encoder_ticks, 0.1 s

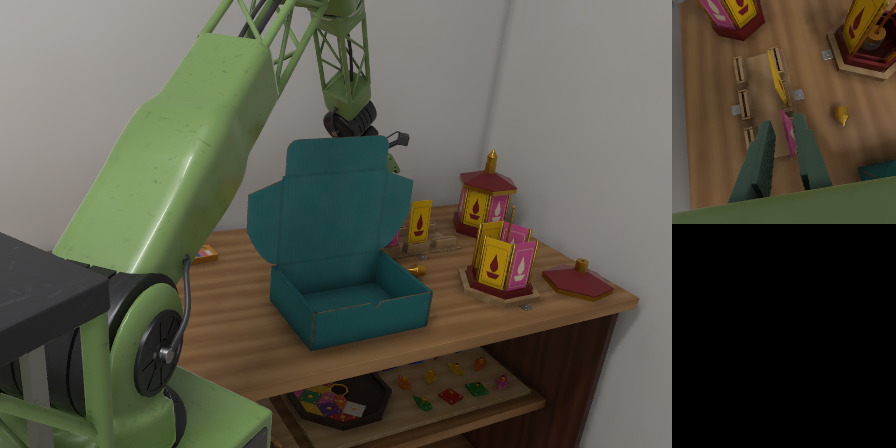R joints -13 55 89 111 -29 -74, 1051 120 151, 48 -35 -81, -55 -83 4, 22. Torso joints 767. Base. Camera -297 -432 681, 82 43 -39, 50 -86 9
1898,2669,3061,3306,1720,1210,22,767,0,0,2048

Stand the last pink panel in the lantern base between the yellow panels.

1899,2676,3061,3304,1728,1209,22,766,0,0,2048
